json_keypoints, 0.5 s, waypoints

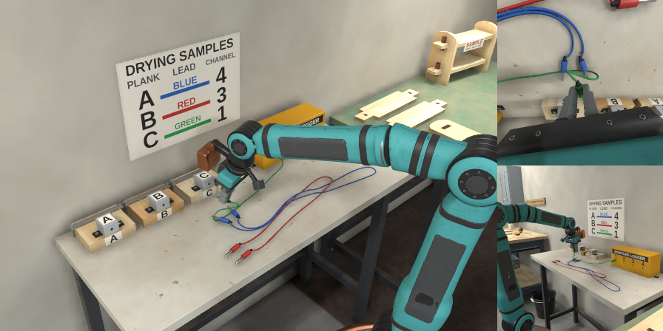R 520 297 80, 27 18 -95, -52 85 1, 12. Camera -491 761 919, 74 -39 -55, -47 -88 1
{"arm": {"points": [487.8, 275.4, 193.6, 528.7, 282.7, 79.9, 511.8, 310.3, 80.1]}}

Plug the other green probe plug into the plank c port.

{"arm": {"points": [536.6, 269.7, 176.3, 576.9, 269.1, 62.8, 572.1, 288.5, 62.7]}}
